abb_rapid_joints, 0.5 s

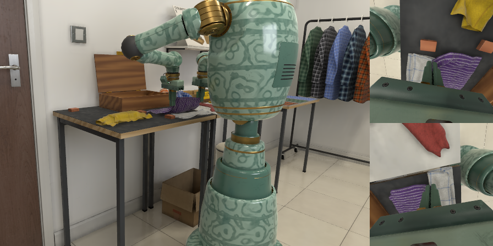R joints 95 36 -120 118 -130 75 156, 378 -153 874, 4 0 -100, -100 0 -4, 2. L joints 73 29 -95 112 91 -94 23, 383 72 871, 5 -8 -100, 100 0 5, 2. Torso joints 357. Base. Camera -597 1108 1094, 64 -74 -22, -75 -66 4
T_ROB_R: MoveAbsJ [94.7,36.1,-119.9,118.2,-130.5,75.4,156.4], vmax, fine, tool0;
T_ROB_R: g_MoveTo 1.8;
T_ROB_L: MoveAbsJ [73.4,29.3,-94.7,111.9,91.4,-93.7,23.2], vmax, fine, tool0;
T_ROB_L: g_MoveTo 1.8;
Set_torso [357.5];
Set_base [0.0,0.0,0.0];

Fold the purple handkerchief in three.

T_ROB_R: MoveAbsJ [93.4,32.8,-117.6,106.8,-117.8,75.9,143.5], vmax, fine, tool0;
T_ROB_R: g_MoveTo 2.9;
T_ROB_L: MoveAbsJ [73.6,27.9,-92.8,102.1,100.8,-93.3,12.9], vmax, fine, tool0;
T_ROB_L: g_MoveTo 3.0;
Set_base [0.0,-0.1,0.0];
